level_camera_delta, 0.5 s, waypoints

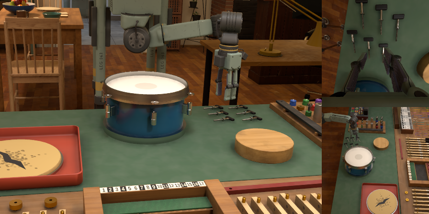R 242 460 1490, 0 100 0, 56 0 -83, 46. Base. Camera 554, 1 33 94, 100 -4 0

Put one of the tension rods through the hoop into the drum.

R499499501500500500500 B529520500
